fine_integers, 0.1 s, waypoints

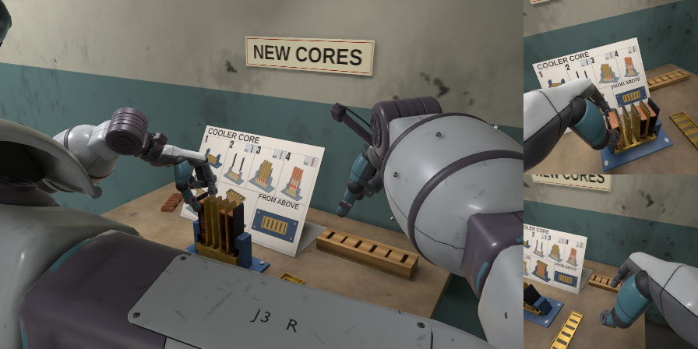R 657 -333 261, 0 43 -90, 100 0 0, 38, tips 21 18 153, 21 98 155, 9 54 92. L 640 55 165, 4 -35 -94, -100 -1 -4, 20, tips 22 -30 153, 22 -87 154, 9 -55 83. Base. Camera -34 -603 612, 76 53 -38, 57 -82 -1
65746,-33317,26114,-19758,-19779,-4414,3788,2083,1793,15314,2137,9814,15484,857,5427,9246,64029,5514,16480,20457,-20394,4153,2013,2172,-3035,15297,2230,-8705,15432,885,-5471,8290,0,0,0

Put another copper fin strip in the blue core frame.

65709,-33355,26155,-19758,-19780,-4414,3773,2093,1764,15315,2137,9732,15405,854,5445,9165,64037,5547,15406,20474,-20390,4182,466,2131,-3466,15212,2238,-8313,15358,887,-5470,8301,-64,42,-5
